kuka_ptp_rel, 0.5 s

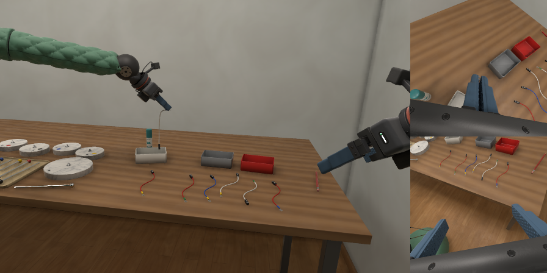R joints 53 51 -23 108 -79 88 -27, 756 -299 252, 22 71 -67, 95 -30 0, 110. L joints -50 123 47 98 92 -37 -156, 918 413 218, 68 -21 -71, -29 -96 0, 3. Torso joints 518. Camera 235 -443 432, 69 66 -29, 70 -72 3

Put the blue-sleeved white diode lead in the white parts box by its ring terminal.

R: PTP_REL {A1 -0.04, A2 0.04, A3 0.03, A4 0.08, A5 0.01, A6 -0.03, A7 0.02}
L: PTP_REL {A1 1.52, A2 -1.34, A3 -6.42, A4 2.89, A5 -3.38, A6 5.01, A7 2.53}
L: GRIP(0.0)
